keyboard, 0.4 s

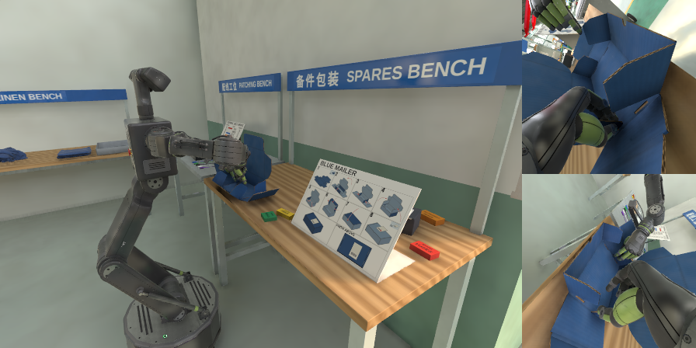R -107 434 1232, 30 93 23, -52 -4 85, 16, tips 15 25 125, 15 69 126, 6 43 75, -10 40 66, -21 39 59. L -173 512 1489, 34 92 17, -52 3 85, 0, tips 15 -40 123, 24 -52 124, 6 -51 124, -10 -43 56, -22 -42 50. Base. Camera 543, -1 31 95, 100 3 0

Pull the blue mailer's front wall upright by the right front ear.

R> f28
